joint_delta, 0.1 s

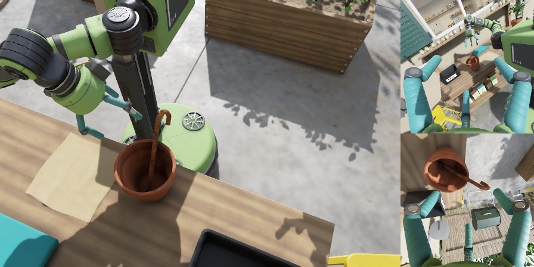R joints 89 134 -48 121 -49 102 146, 183 -436 288, 38 23 -90, -58 82 -4, 102. L joints 72 25 -20 89 -44 88 -30, 397 54 450, -42 -91 -7, -91 41 4, 102. Torso joints 746. Camera 481 -711 853, -18 46 -87, 93 37 0

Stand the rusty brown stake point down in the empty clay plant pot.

R492501509495504501500500
